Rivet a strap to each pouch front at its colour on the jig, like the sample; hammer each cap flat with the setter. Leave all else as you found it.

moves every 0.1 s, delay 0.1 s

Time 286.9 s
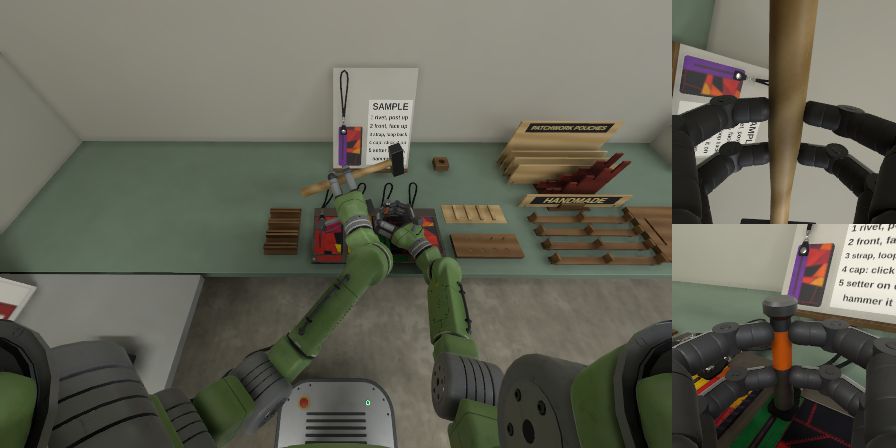C554 R539658380449499586586501551007t518487630i518510630m482511630r482487631e555625259 L504625374477502597478403497017t517518628i518485629m482486629r482517629e466638258 E500554

L500420500506500473500i493530475m492530479r493472478
L499482499501500494500i493529475m493532477r493474479
L499580498494500525500i493529476m493531478r493473479
L499525499498500506500i493530476m492527480r493470478
L500420500506501474500i493530476m492530479r493472478
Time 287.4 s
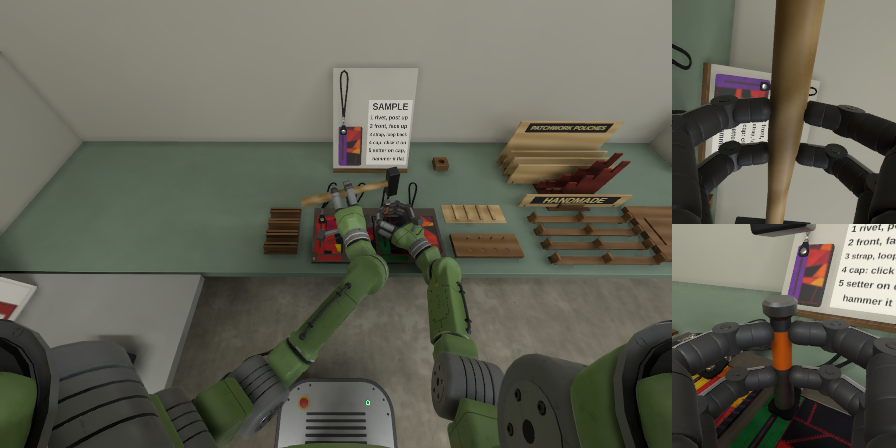C554 R539658380449499586586501551007t518487630i518510630m482510630r482487631e555625259 L504639374476503597492400501017t517518628i518485629m482484629r482516629e465640258 E500554

L499481499501500494500i493529476m493532478r493474479
L499579498494500525500i493530476m493531478r493474479
L499525499498500506500i493530475m492528479r493470477
L500421500506500473500i493530475m492530478r493472478
L500482498501500494500i493529475m493532477r493474479
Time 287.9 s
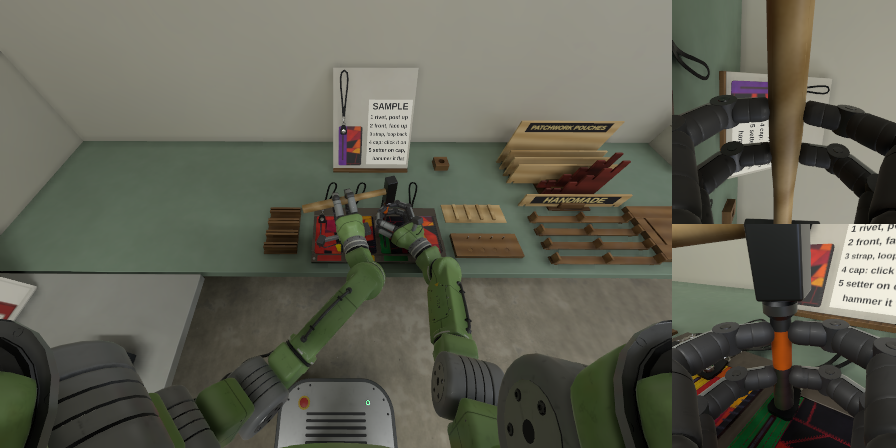C554 R539658380449499586586501551007t518487630i518510630m482510630r482487631e555625259 L504635373477502597488401499017t517518628i518485629m482482630r482514629e465639257 E500554

L499579497494500525500i493529476m493531478r493473479
L499525499498500506500i493530476m492527480r493470478
L500420500506500473500i493529475m492530479r493472478
L499482499501500494500i493529475m492532477r493474479
L499580498494500525500i493529475m493531477r493473478
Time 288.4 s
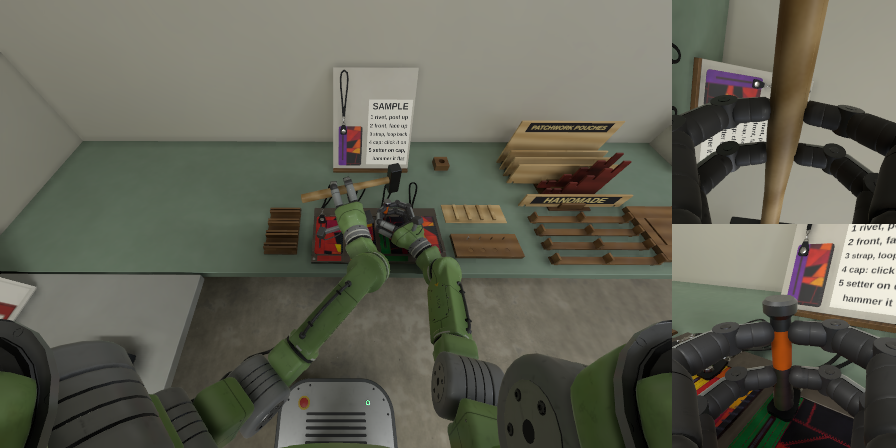C554 R539658380449499586586501551007t518487630i518510630m482510630r482487631e555625258 L504622373477502597475403496017t517518628i518485629m482483629r482515629e467638258 E500554

L499525499498500506500i493530475m492527479r493470477
L500420500506501474500i493530475m492530479r493472478
L499482498501501494500i493529476m493532478r493474480
L499580497494500525500i493529475m493531478r493474479
L499526499498500506500i493530476m492527480r493470478
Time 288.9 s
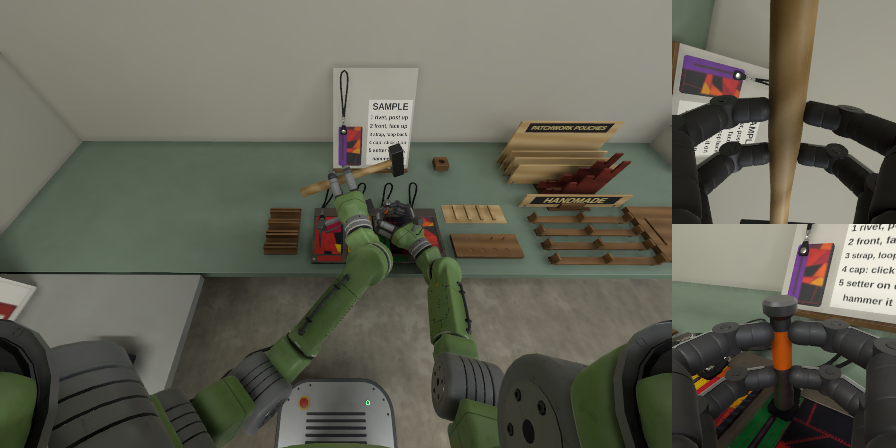C554 R539658380449499586586501551007t518487630i518510630m482511630r482487631e555625259 L504624374477502597478403497017t517518628i518485629m482486629r482517629e466638258 E500554

L500421500506500473500i493530476m492530479r493472479
L499482499501500494500i493529476m492532478r493474480
L499579498493500525500i493529476m493531478r493473479
L499525499498500506500i493530475m492527479r493470477
L500420500507500473500i493530475m492530478r493472478
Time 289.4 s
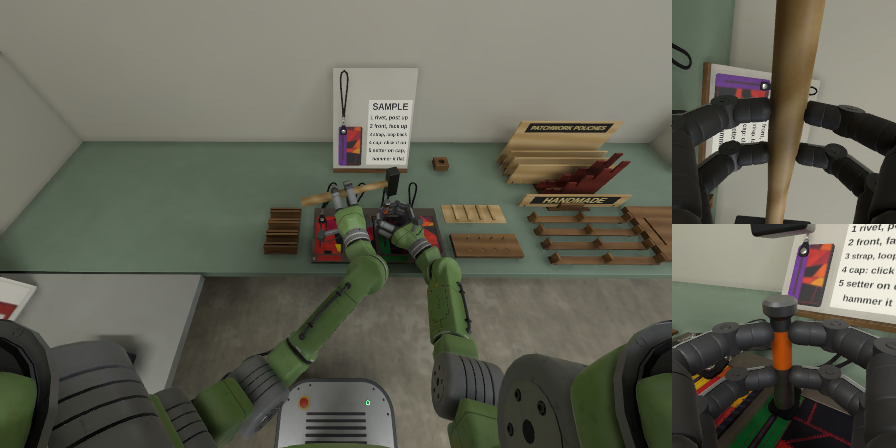C554 R539658380449499586586501551007t518487630i518510630m482511630r482487631e555625259 L504639374476503597493400501017t517518628i518485629m482484629r482515629e465640258 E500554

L499482498501500494500i493529476m493532478r493474479
L499580497493500526500i493529475m493531478r493474478
L499525499498500506500i493530476m492527480r493470478
L500421500507500473500i493530475m492530478r493472478
L499481499501500494500i493529476m492532478r493474480
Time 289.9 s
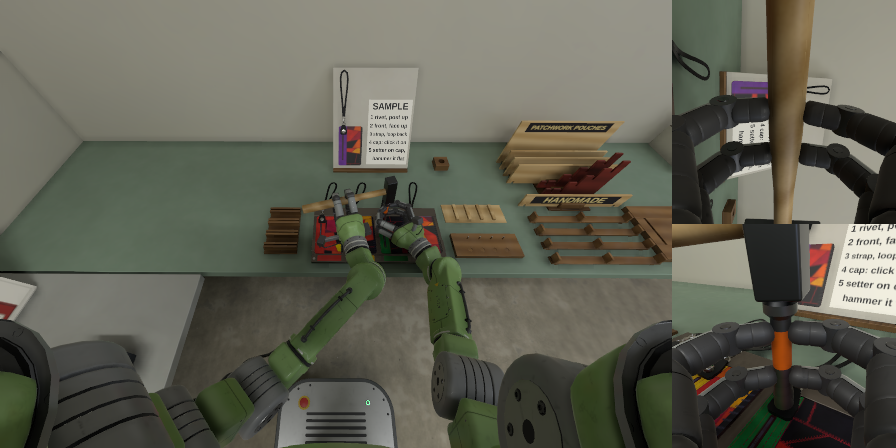C554 R539658380449499586586501551007t518487630i518510630m482510630r482487631e555625259 L504635373477502597488401499017t517518628i518485629m482482629r482514628e465639257 E500554

L499580498493500525500i493529475m493531478r493473478
L499526499498500506500i493530476m492527480r493470478
L500420500507501473500i493530475m492530478r493472478
L499482498501500494500i493529476m493532478r493474479
L499582497493500526500i493529476m493531478r493474479
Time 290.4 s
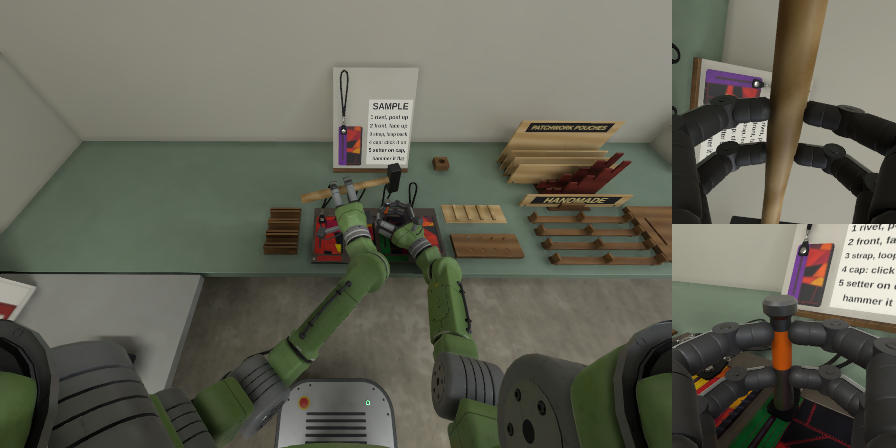C554 R539658380449499586586501551007t518487630i518510630m482510630r482487631e555625258 L504622373477502597475403496017t517518628i518485629m482483629r482514629e466638258 E500554

L499539499496500511500i493530476m492527480r493470478
L500429500506500476500i493530476m492529479r493472478
L499405498507500468500i493529476m492531478r493473479
L499428497505501476500i493529476m493531478r493473479
L499465499502501487500i493529475m493530478r493473478
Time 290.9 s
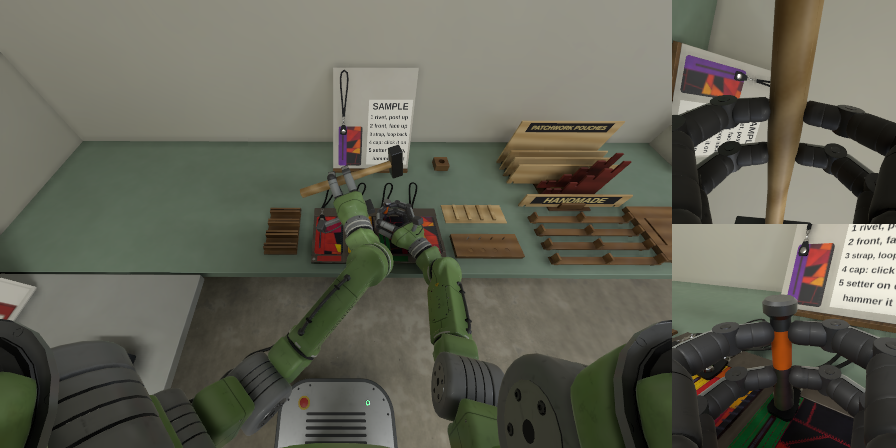C554 R539658380449499586586501551007t518487630i518510630m482510630r482487631e555625259 L504616373477502597467406494017t517518628i518485629m482484629r482515629e467637259 E500554

L499487500501500495500i493529475m493530478r493473478
Li493529475m493530478r493473478
Li493529475m493530478r493473478
R499502498 Li493529475m493530478r493473478
R499495498 Li493529475m493530478r493473478
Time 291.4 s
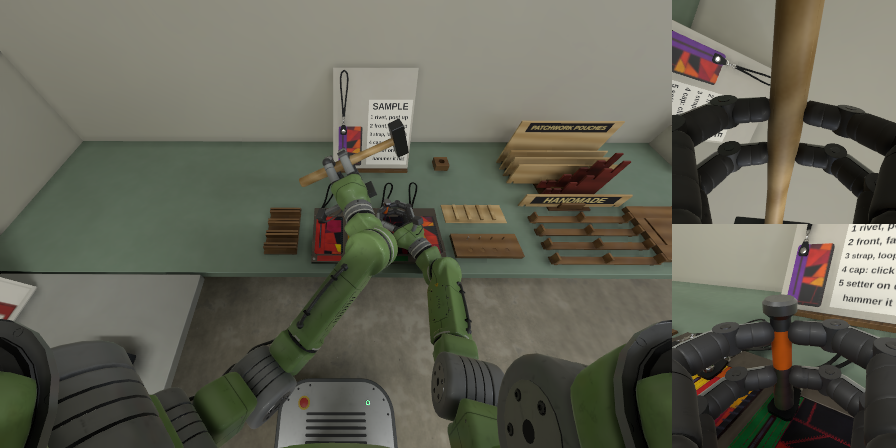C554 R539658380449499586586501551007t518487630i518510630m482510630r482487631e555625259 L504607373478503598458410493017t517518628i518485629m482484629r482515629e469635261 E500554

R499486498 Li493529475m493530478r493473478
R499480499 Li493529475m493530478r493473478
R499481498 L499498498501500498500i493529475m493530478r493473478
R499488498 Li493529475m493530478r493473478
Li493529475m493530478r493473478
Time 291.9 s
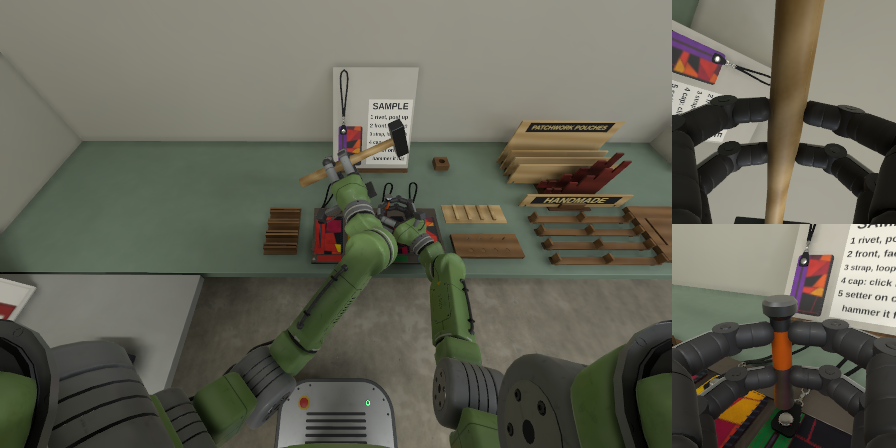C554 R538651379449500586586501551007t518487630i518510630m482511630r482487631e554622256 L504607373478502598458410493017t517518628i518485629m482484629r482515629e469635260 E500554

Li493529475m493530478r493473478
Li493529475m493530478r493473478
Li493529475m493530478r493473478
Li493529475m493530478r493473478
Li493529475m493530478r493473478
Li493529475m493530478r493473478
R500499498 Li493529475m493530478r493473478
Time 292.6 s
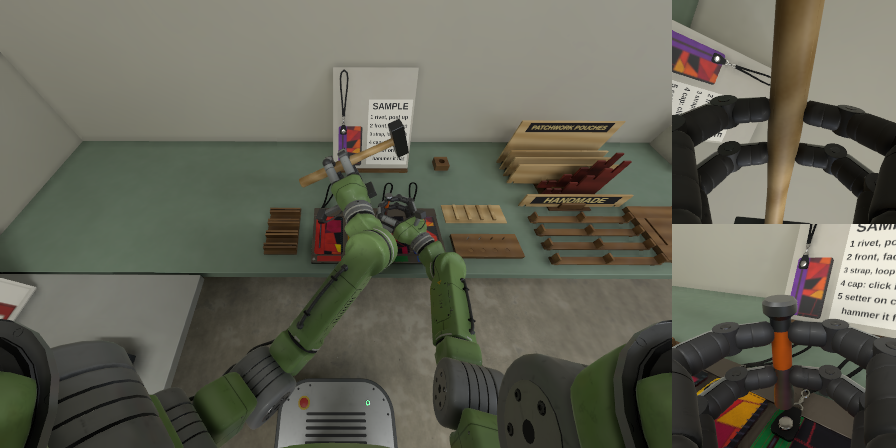C554 R538651379449499586586501551007t518487630i518510630m482511630r482487631e554622256 L504607373478502598458410492017t517518628i518485629m482484629r482515629e469635260 E500554

Li493529475m493530478r493473478
Li493529475m493530478r493473478
Li493529475m493530478r493473478
Li493529475m493530478r493473478
Li493529475m493530478r493473478
R499503499 Li493529475m493530478r493473478
R499510499501499500500 Li493529475m493530478r493473478
R499514499 Li493529475m493530478r493473478
R500512500 Li493529475m493530478r493473478
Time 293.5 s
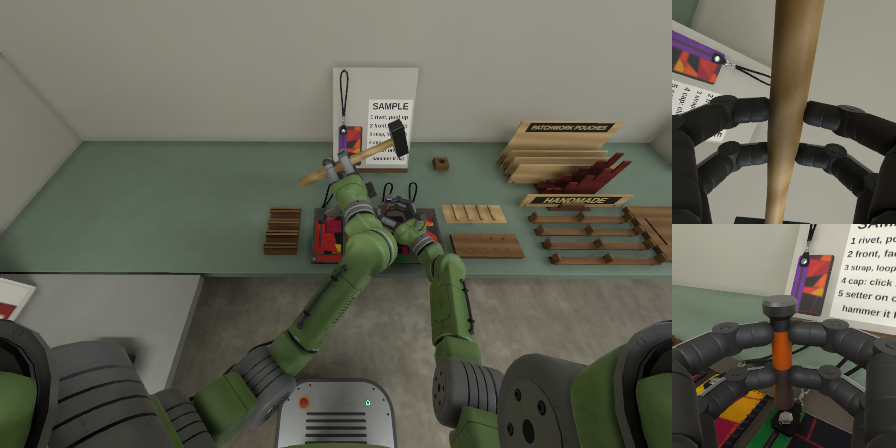C554 R538654379448499586586501552007t518487630i518510630m482511630r482487631e554623257 L504607373478502598458410493017t517518628i518485629m482484629r482515629e469635260 E500554

R500510499 Li493529475m493530478r493473478
R499509498 Li493529475m493530478r493473478
R499506499 Li493529475m493530478r493473478
Li493529475m493530478r493473478
Li493529475m493530478r493473478
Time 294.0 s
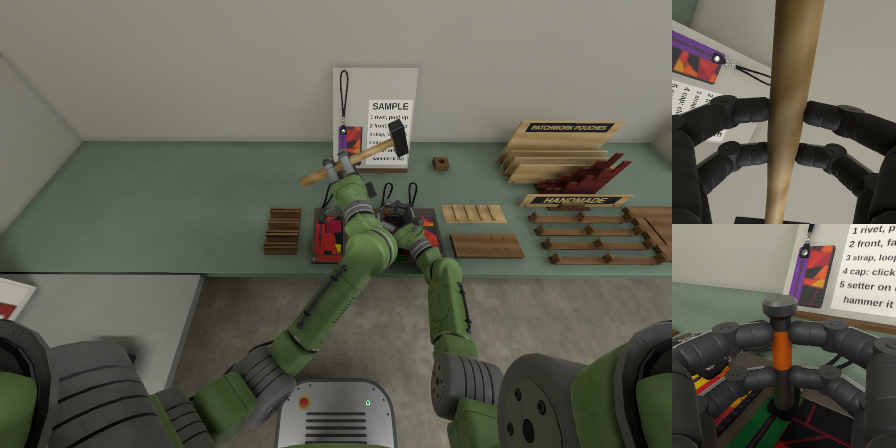C554 R539658380448498585585500552007t518487630i518510630m482510630r482487631e555626259 L504607373478502598458410492017t517518628i518485629m482484629r482515629e469635261 E500554

Li493529475m493530478r493473478
Li493529475m493530478r493473478
L500504499499500500500i493529475m493530478r493473478
L501515499498500504500i493529475m493530478r493473478
L502556500495500517500i493529475m493530478r493473478
